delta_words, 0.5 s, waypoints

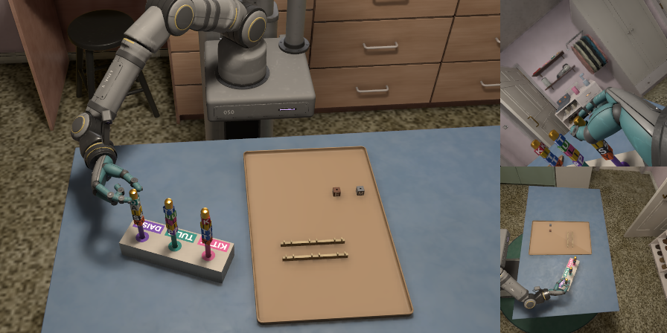R -224 836 749, 88 5 -48, -48 0 -88, 10, tips 12 23 104, 13 56 106, 5 36 62. Base. Camera 1852, 0 71 70, 100 0 0

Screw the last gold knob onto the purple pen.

R down 2 away 2 ccw 5 open 1t500500500i500500500m500500500 B500500500
